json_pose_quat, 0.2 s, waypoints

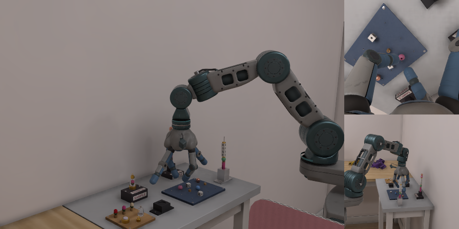R 600 232 59, 0 0 -100, 99 -14 0, 20, tips 0 -19 158, 124 0 138, 0 19 157, -124 0 138. Camera -74 1249 521, 56 -80 -21, -82 -57 1
{"arm": {"position": [0.600, 0.232, 0.059], "rotation": [0.000, -0.755, -0.655, 0.002], "gripper": 0.020, "thumb": [0.000, -0.019, 0.158], "index": [0.124, 0.000, 0.138], "middle": [0.000, 0.019, 0.157], "ring": [-0.124, 0.000, 0.138]}}

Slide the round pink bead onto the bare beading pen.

{"arm": {"position": [0.600, 0.232, 0.058], "rotation": [0.000, -0.755, -0.656, -0.001], "index": [0.124, 0.000, 0.139], "middle": [0.000, 0.020, 0.157], "ring": [-0.124, 0.000, 0.139]}}
